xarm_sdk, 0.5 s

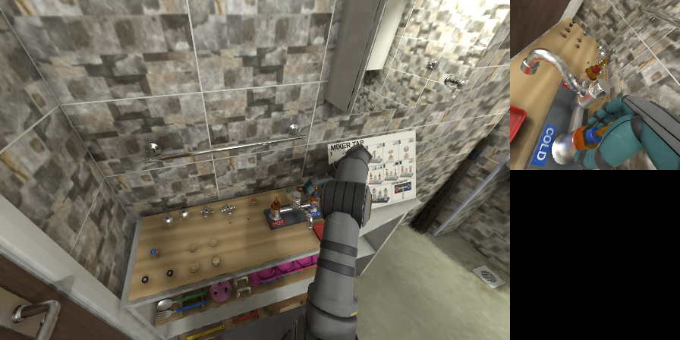R 484 -233 102, 0 0 -100, 42 91 0, 35, tips 13 15 104, 20 63 105, 5 63 105. Camera 22 135 668, 75 -21 -63, -27 -96 0
arm.set_servo_cartesian([484.4, -232.6, 102.0, -179.9, 0.2, 155.2])
arm.set_gripper_position(372)
arm.move_thumb(12.7, 15.0, 104.4)
arm.move_index(19.8, 63.1, 105.0)
arm.move_middle(5.3, 62.7, 105.1)

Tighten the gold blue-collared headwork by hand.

arm.set_servo_cartesian([484.7, -232.3, 101.8, -179.9, 0.2, 155.0])
arm.set_gripper_position(190)
arm.move_thumb(13.7, 28.4, 102.6)
arm.move_index(19.8, 54.6, 105.0)
arm.move_middle(5.3, 53.9, 103.5)
